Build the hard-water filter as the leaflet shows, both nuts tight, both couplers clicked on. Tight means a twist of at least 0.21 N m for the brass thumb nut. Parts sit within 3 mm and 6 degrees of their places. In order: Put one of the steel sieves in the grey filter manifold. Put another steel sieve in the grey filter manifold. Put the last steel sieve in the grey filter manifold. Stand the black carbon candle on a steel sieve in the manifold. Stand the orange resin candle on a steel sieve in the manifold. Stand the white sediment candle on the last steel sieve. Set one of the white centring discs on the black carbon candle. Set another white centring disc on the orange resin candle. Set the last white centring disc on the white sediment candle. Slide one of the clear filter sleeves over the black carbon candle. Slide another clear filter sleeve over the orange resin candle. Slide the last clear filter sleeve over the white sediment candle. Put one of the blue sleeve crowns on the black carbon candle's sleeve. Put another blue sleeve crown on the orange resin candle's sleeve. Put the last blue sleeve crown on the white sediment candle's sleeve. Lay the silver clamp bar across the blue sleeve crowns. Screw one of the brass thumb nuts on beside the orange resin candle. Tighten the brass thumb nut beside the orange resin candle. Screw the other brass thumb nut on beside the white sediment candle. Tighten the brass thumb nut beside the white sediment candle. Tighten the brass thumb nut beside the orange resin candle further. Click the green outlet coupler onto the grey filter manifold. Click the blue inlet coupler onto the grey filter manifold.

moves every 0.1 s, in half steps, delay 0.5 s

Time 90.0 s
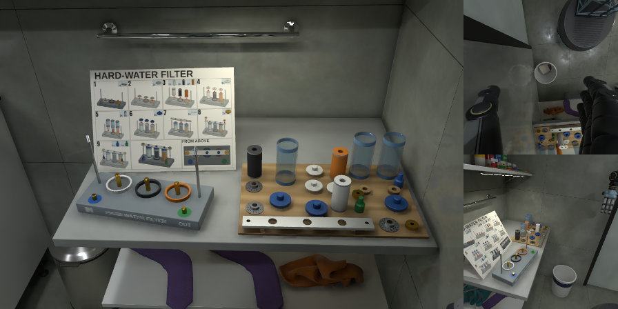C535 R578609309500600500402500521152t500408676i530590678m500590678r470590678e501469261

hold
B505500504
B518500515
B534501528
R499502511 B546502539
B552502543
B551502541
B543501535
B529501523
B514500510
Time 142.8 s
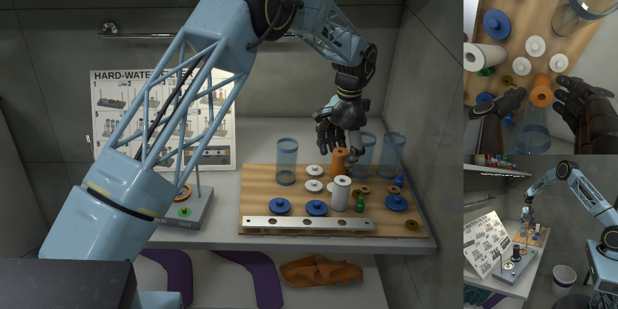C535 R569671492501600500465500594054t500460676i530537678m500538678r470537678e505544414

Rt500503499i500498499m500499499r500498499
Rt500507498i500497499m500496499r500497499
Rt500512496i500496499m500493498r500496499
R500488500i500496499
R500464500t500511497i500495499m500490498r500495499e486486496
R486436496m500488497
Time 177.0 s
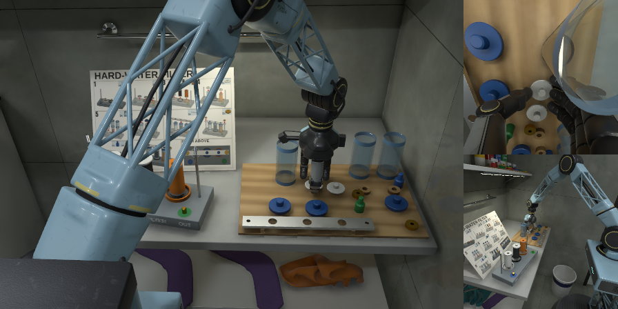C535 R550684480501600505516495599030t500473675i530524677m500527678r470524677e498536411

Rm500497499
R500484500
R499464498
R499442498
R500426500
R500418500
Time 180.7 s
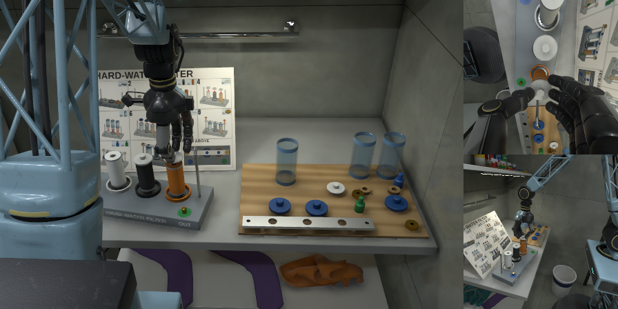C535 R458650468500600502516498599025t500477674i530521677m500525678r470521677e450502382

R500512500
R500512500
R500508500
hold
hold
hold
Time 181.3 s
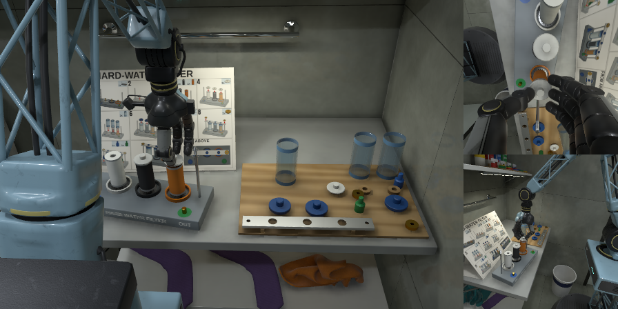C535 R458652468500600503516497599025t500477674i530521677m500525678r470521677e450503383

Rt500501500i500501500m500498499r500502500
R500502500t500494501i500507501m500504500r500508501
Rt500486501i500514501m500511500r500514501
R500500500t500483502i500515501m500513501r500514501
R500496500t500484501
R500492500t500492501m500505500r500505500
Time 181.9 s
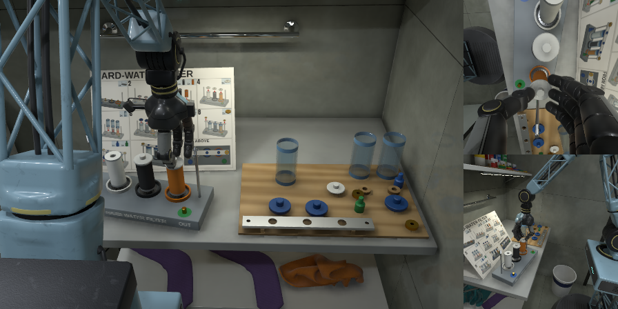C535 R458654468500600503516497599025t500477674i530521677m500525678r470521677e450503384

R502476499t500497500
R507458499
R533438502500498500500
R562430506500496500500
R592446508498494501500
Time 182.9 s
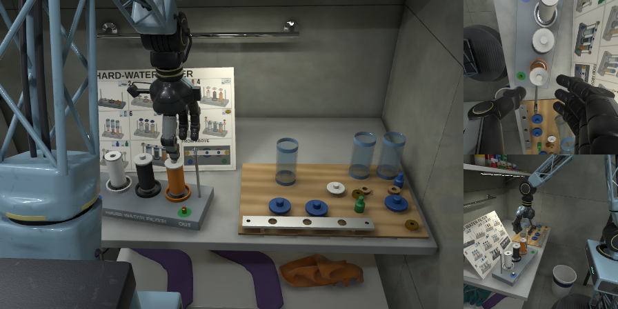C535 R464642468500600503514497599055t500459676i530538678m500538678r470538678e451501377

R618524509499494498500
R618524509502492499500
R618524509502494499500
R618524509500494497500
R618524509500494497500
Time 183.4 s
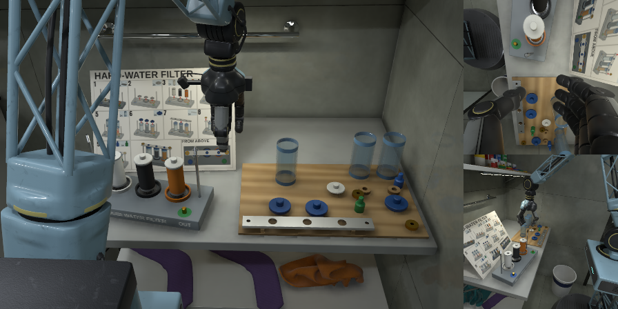C535 R494640471499600502509498600055t500459676i530538678m500538678r470538678e461504382

R617524507500492497500
R617526507499494498500
R611536510500494500500
R593560509502494499500
R573586504
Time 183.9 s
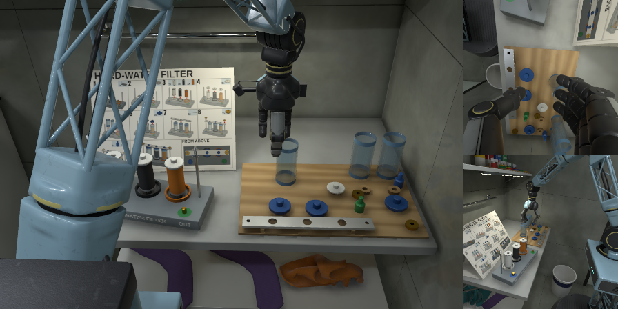C535 R525647473499600501503499600055t500459676i530538678m500538678r470538678e476512391

R555596504500498497500
R544592503500498497500
R530568502
R517544502502498499500
R508520501
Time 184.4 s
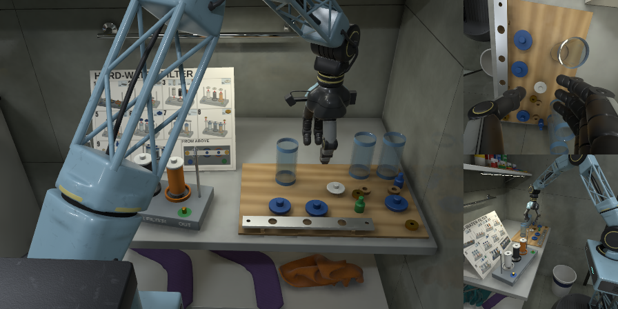C535 R554656476499600500497500600055t500459676i530538678m500538678r470538678e494524400

R503508500
R500500500
hold
hold
R498514501
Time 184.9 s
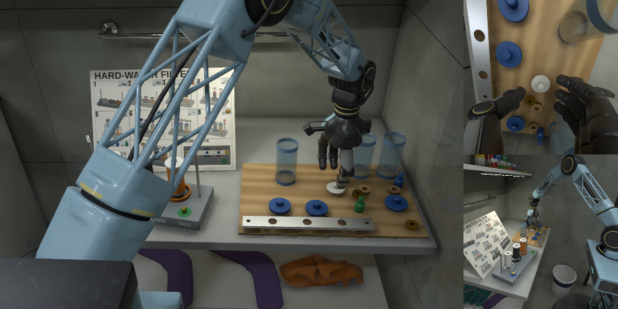C535 R564676476499600500495500600055t500459676i530538678m500538678r470538678e504536407

R497528503
R497540503500502500500
R497542500
R499534498
R500522500
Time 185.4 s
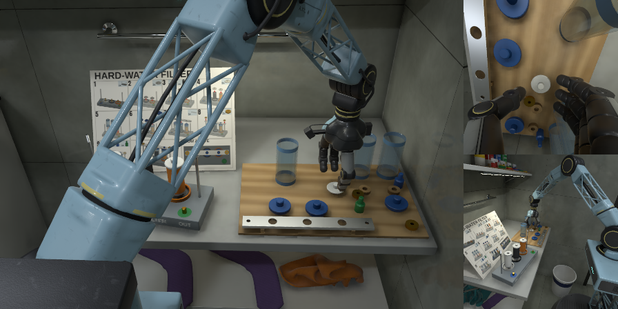C535 R565677476500600500494500600055t500459676i530538678m500538678r470538678e505537407

R502510499
hold
hold
Rt500502500i500498500m500498500r500498500
Rt500505500i500495500m500495500r500495500
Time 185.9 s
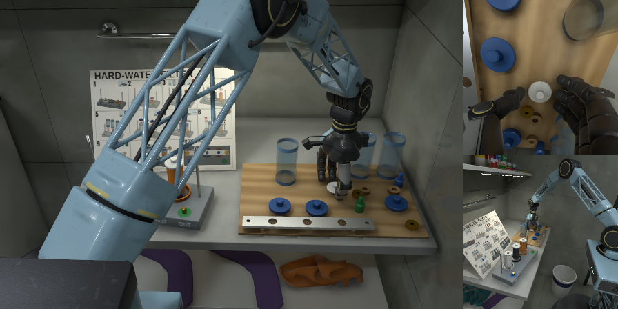C535 R564686477500600500495500600055t500459676i530538678m500538678r470538678e507541410

hold
Rt500505500i500495500m500495500r500495500
Rt500505500i500495500m500495500r500495500
Rt500505500
Rt500501500i500501500m500499500r500501500
Rt500504499i500500499m500498500r500499500
Rt500508498i500498499m500496499r500498499
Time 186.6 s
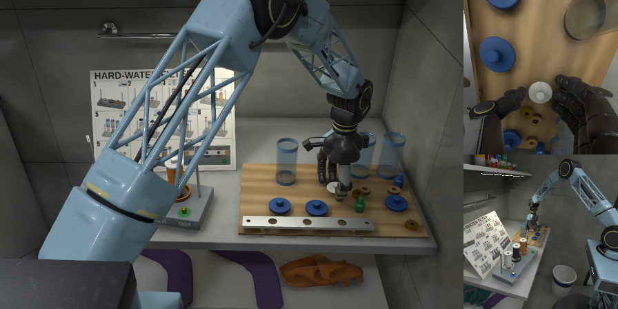C535 R564686476500600500495500600049t500462676i530534678m500534678r470534678e507542410

Rt500510497i500496499m500495499r500496499
R498502501
R498486501t500509498i500497500m500493499r500497500
R497464500m500492499
R487430500i500498500r500498500
R476404502i500498500m500490498r500498500
R464390501m500489498
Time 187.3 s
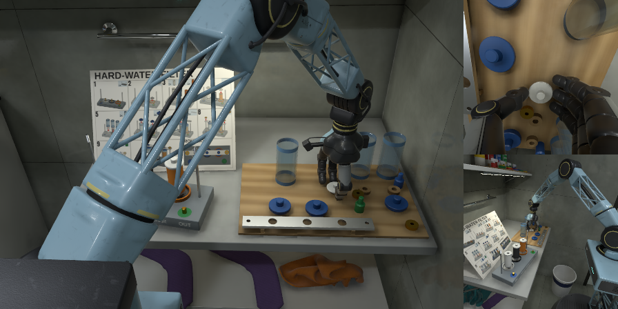C535 R564686477500600500495500600044t500465675i530529677m500533678r470529677e507542410

R453388500500500500500
R435398499t500507499
R418412500t500506499m500490498
R398438501m500491498
R385460501500500500500t500505499i500501500r500501500
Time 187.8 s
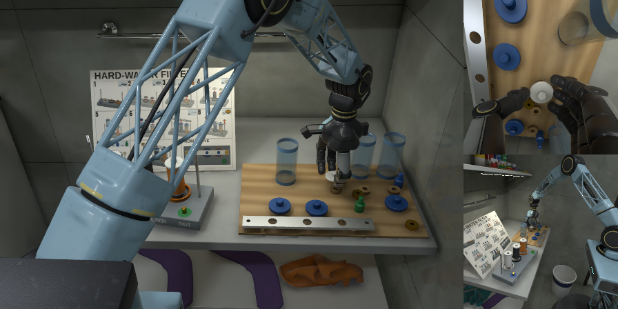C535 R562674477500600501495499600043t500468675i530526677m500534679r470525677e502534406

R378474502t500504499m500492498
R376474500
R376474500500500503500t500503499r500501500
R376474500t500504499m500490498
R376474500501500502500t500505499
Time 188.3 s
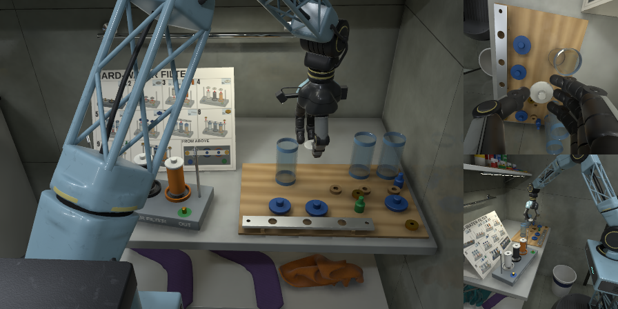C535 R544650477501600501495499600044t500467675i530525677m500534679r470525677e487518396

R376476500t500507499i500499500m500490498r500499500
R376474500t500508499
R378476502
R378478502t500507499m500491498
R376486500501498502500t500505499i500501500m500492498
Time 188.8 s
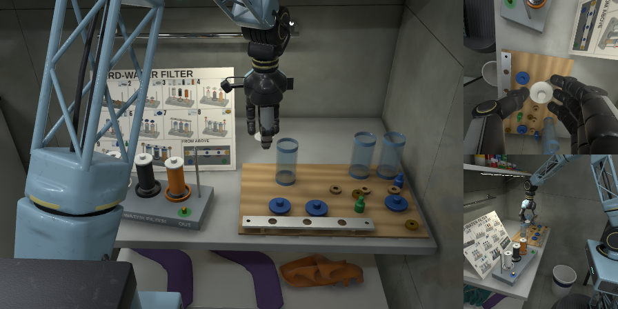C535 R512643477501600502495498600044t500467675i530526677m500534679r470526677e470509389

R376502500t500503499m500493498r500501500
R376516500t500502499i500502500r500502500
R379528501i500502501m500494499
R379530501501500502500m500492498
R379530501t500507498i500499500m500491498r500499500
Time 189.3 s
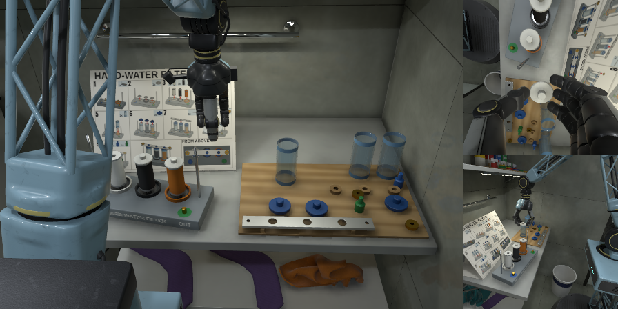C535 R480637477501600503495497600043t500467676i530525677m500534679r470525677e457503382

R382530501t500509498i500497499m500490498r500498500
R392528501501500502500t500510498r500497500
R406526499t500509498
R425522500t500507498m500491498r500499500
R442522501t500505499i500501500m500491498r500501500
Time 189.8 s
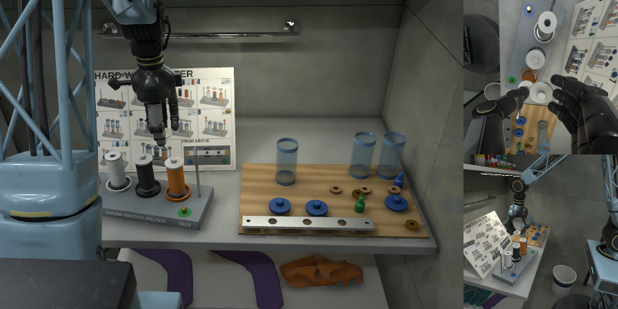C535 R448641477501600504495496600044t500466676i530527678m500533678r470527677e447502382

R464522501t500504499m500492498r500502500
R482520500t500503499
R496512498i500501501m500493499
R500506500m500491498
Rt500506499
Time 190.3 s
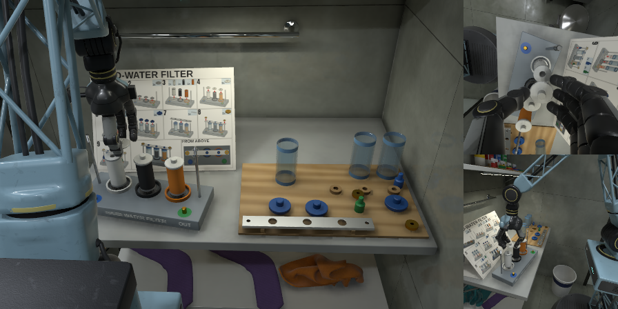C535 R422648477501600504495496600043t500467676i530525677m500534679r470524677e439505387

Rt500507499i500499500m500490498r500499500
Rm500491498
Rt500506499
Rt500505499m500492499
Rt500504499i500501500m500493499r500501500
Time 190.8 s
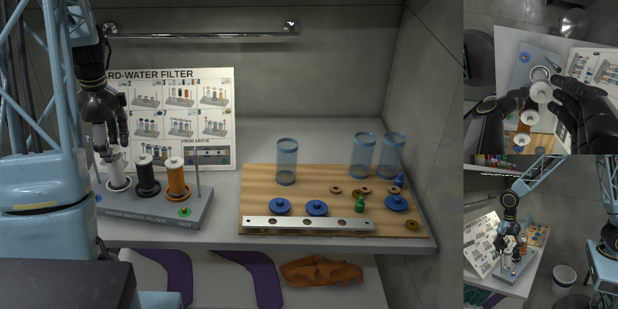C535 R417652477500600504495496600044t500466676i530526678m500534678r470526677e437506390

Rt500503500
R501504502m500494499r500502501
R501510502t500502500i500501500
R501514502502500499500t500503499
R500512500i500501500m500495499r500501500
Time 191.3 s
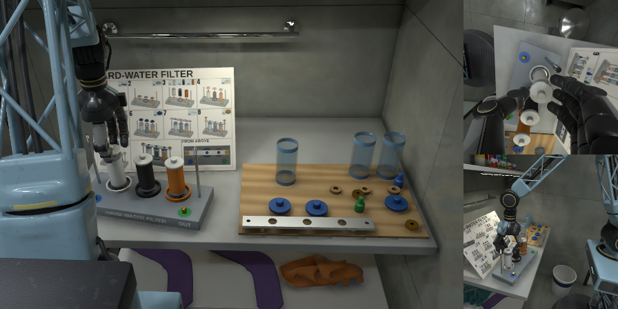C535 R417652477500600504495496600044t500466676i530526678m500534678r470525677e437506390

R500512500t500502499
R502512499
Rt500504499m500493499
Rt500506498i500499499m500492498r500499499
R500500500t500507498i500498499r500498499
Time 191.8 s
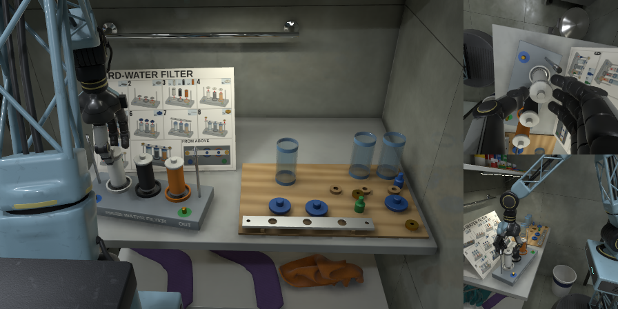C535 R417654477500600505495495600044t500466677i530527678m500533679r470527678e437507391

hold
Rt500505499i500499500m500494499
Rt500501500i500500501m500497500r500500501
R501502502t500499500i500501500m500499500r500501500
R501502502500500503500t500499500i500502500m500500499r500502500
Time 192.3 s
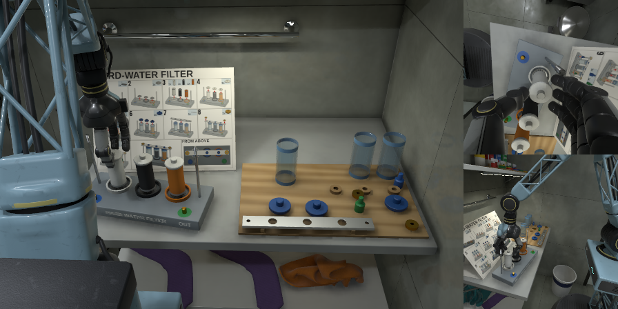C535 R417656477501600505495495600044t500466676i530527678m500533679r470527678e436508392

R501500502t500498500i500502500m500501500r500502500
R501498502i500503500m500501500r500502500
R498494501t500496500i500504500m500503500r500504500
R498474501t500493500i500509500m500506499r500509500
R506454501t500491500i500512500m500508499r500513500
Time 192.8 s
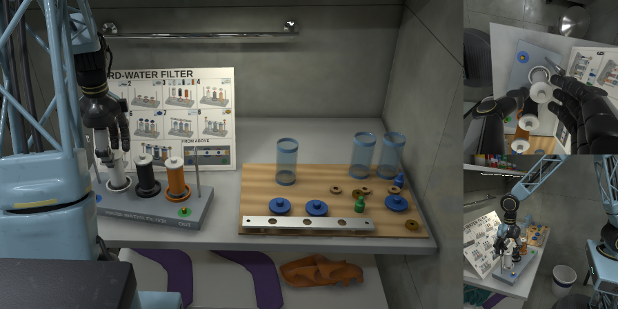C535 R417656477501600505495495600045t500466676i530526678m500534679r470526678e436508392

R533440502t500489500i500514501m500509500r500514501
R568444507t500493500m500506500
R600458511m500503500
R618474512497500500500i500502500r500502500
R625484511
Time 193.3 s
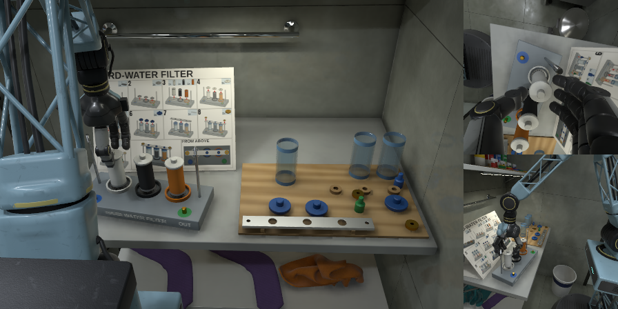C535 R417655478499600505495495600052t500462676i530532677m500537679r470531677e437507391

R627486513497500500500
R627484513
R627484513
R625490511499500498500
R625500511
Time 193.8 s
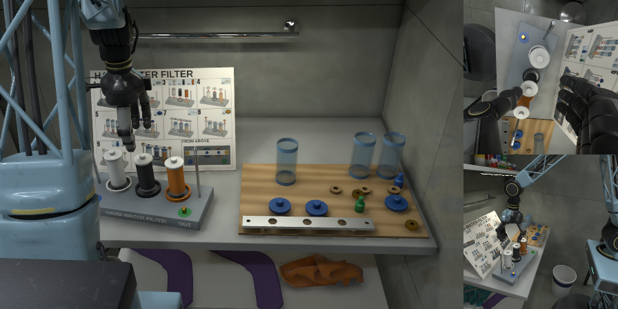C535 R435642480499600505495495600070t500453676i530545678m500546678r470545678e444504384

R624514512497500500500
R624524512
R624528512
R624528512
R624528512499502498500
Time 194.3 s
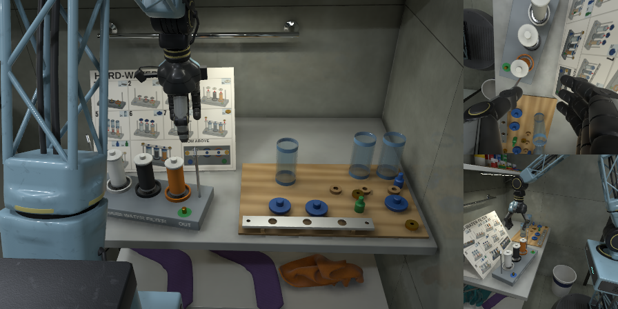C535 R468639483499600503495497600070t500452676i530545678m500546678r470545678e455505386

R621528512
R615528512
R606524509500500497500
R580518507
R552512507
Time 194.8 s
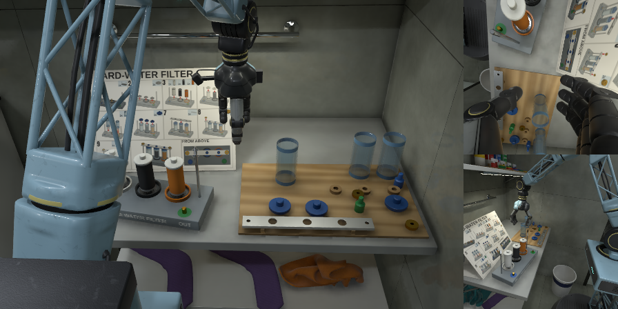C535 R500644486498600502494498600070t500452676i530545678m500546678r470545678e468511394

R525504503
hold
R500500500500500500500
hold
hold
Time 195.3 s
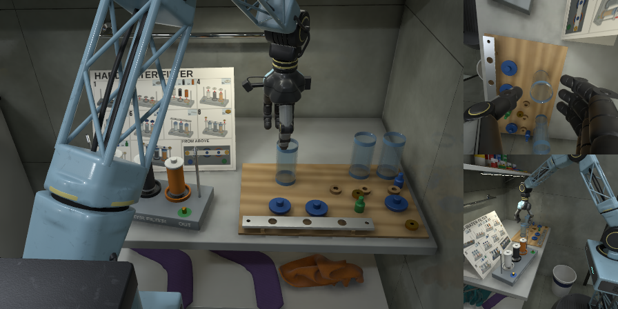C535 R528651489499600500495500600070t500452676i530545678m500546678r470545678e482520402

hold
hold
R500514500
R500530500499498498500
R500544500
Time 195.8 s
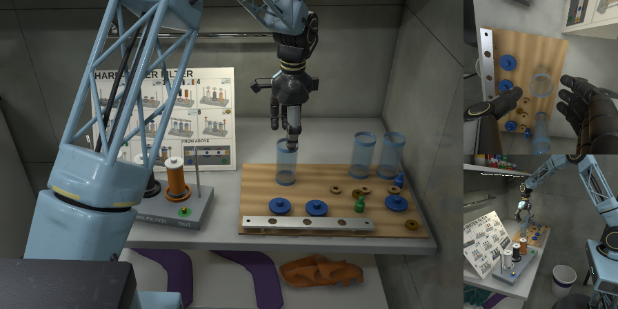C535 R532651489499600501495499600070t500452676i530545678m500546678r470545678e484522403

R500544500
R499536498
R500524500
R500512500
R500502500
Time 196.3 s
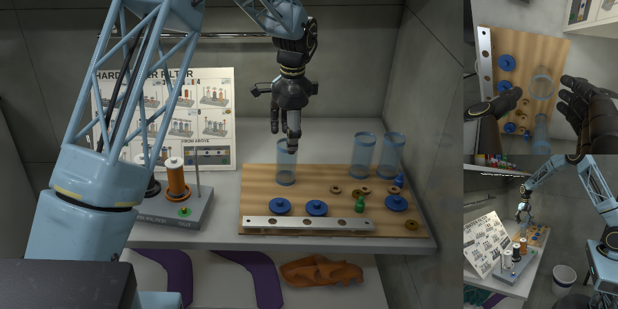C535 R532656489500600500494500600070t500452676i530545678m500546678r470545678e484523404

hold
hold
Rt500502500i500498500m500498500r500498500
Rt500505500i500495500m500495500r500495500
Rt500509500i500491500m500491500r500491500
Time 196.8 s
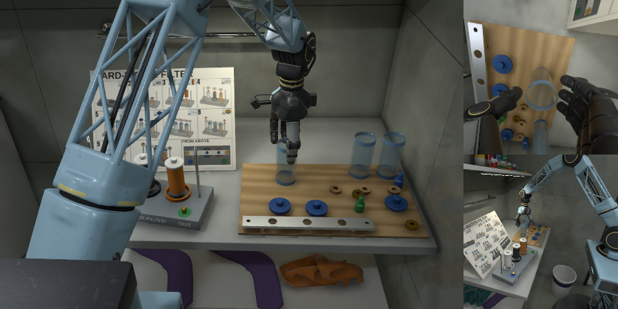C535 R532663489500600500494500600070t500452676i530545678m500546678r470545678e486526407

Rt500511500i500489500m500489500r500489500
Rt500512500i500488500m500488500r500488500
Rt500501500i500500499m500500499r500500499
Rt500503499i500501499m500497499r500501499
Rt500507498i500501499m500494498r500500499
R500496500t500510497i500497499m500492498r500497499
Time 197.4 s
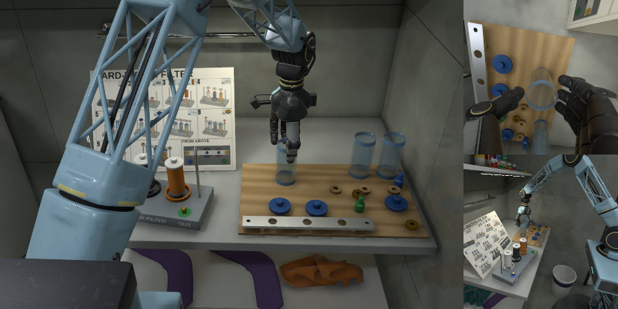C535 R532662489500600500494500600059t500458676i530539678m500540678r470539678e485526407

R500478500
R494456499t500510498i500495500m500489498r500496500
R465438492m500488498
R430434487m500487498r500497500
R404436483i500498500m500486498r500497500
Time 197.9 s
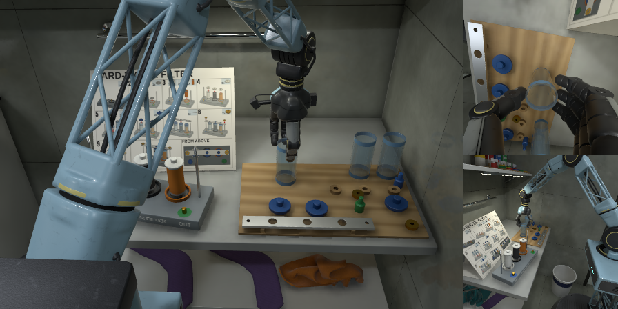C535 R532662489500600500494500600054t500462676i530535677m500539678r470534677e485526407

R395442480500500500500t500509499
R393448479
R390448479501500502500t500510498i500498500m500485498
R388448480
R390448479t500511497i500498499m500484497r500499499
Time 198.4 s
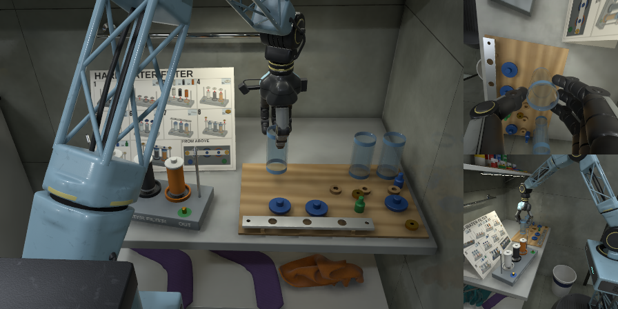C535 R522650487500600501494499600053t500464675i530529677m500540678r470529677e480519402

R390448479
R390448479500500500500
R390448482
R388452480
R388466480500500503500
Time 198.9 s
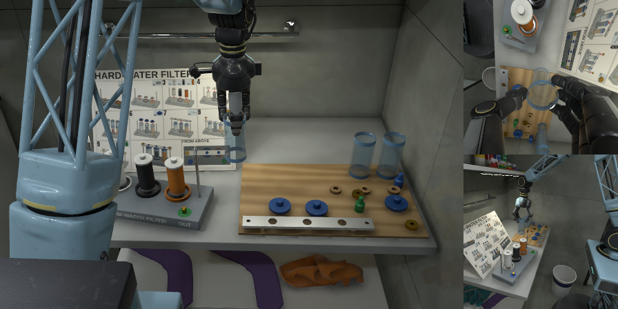C535 R494636482500600502494498600052t500464676i530528677m500540679r470527677e464507389

R387480479
R394490481
R406498484
R425502487
R441506488501500502500
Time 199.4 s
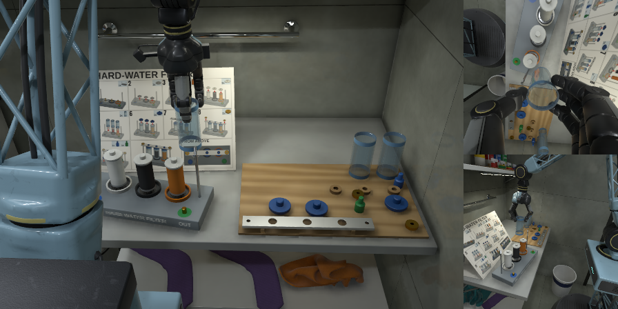C535 R465623477501600503494497600052t500465675i530528677m500540679r470527676e452500375

R465512492
R482516497
R494512499
hold
hold
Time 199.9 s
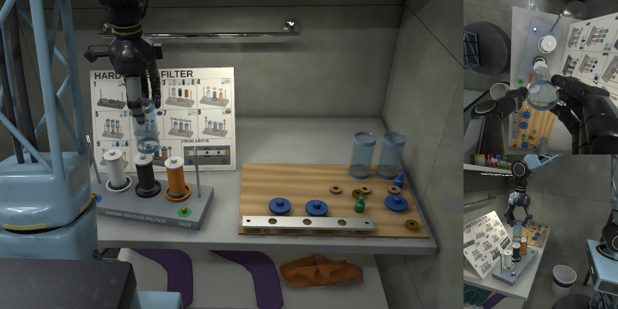C535 R441622472500600503494497600052t500465675i530528677m500540679r470526676e446498369

hold
hold
R500506500499500498500
R500512500497500497500
R500516503
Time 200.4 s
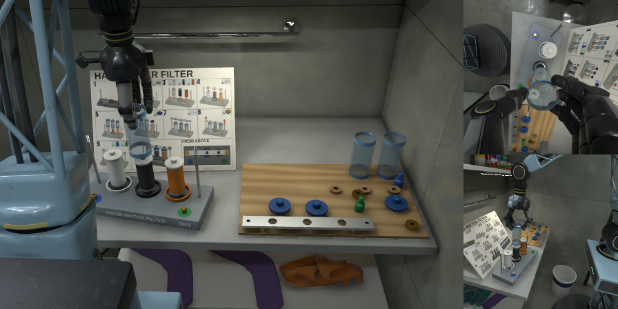C535 R438625471500600503494497600052t500465675i530528677m500540679r470526676e445498369

R501514502
R502514499
R500516500
R500518500
R500520500
R500526500
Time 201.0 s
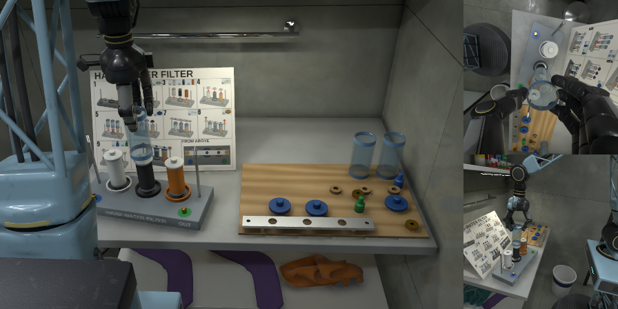C535 R437627472501600502495498600052t500465675i530528677m500540679r470526676e445498371

R500532500
R500534500
R500534500
R499534498
R500536500
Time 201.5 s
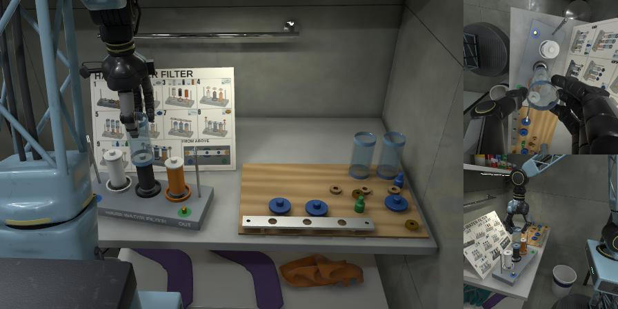C535 R438631472501600502494498600052t500465675i530528677m500540679r470526676e445499374

R502534499
R500534500
R500534500
R500534500t500510498i500500501m500483497
R502536499
